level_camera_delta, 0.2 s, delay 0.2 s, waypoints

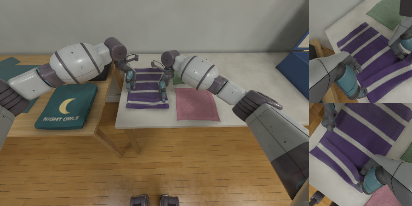R 54 584 444, 0 57 -82, -11 82 56, 3, tips 21 47 153, 29 70 155, 6 70 154. L -150 537 503, 0 87 -50, -10 -50 -86, 56, tips 21 -20 153, 30 -96 155, 6 -96 155. Base. Head 0 54. Camera 624, 0 81 58, 100 0 0

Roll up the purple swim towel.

R500498499500500500511t501492501i501506500m500505501 L500500500500500500501t500500500i500500500m500500500 B500500500 E500501
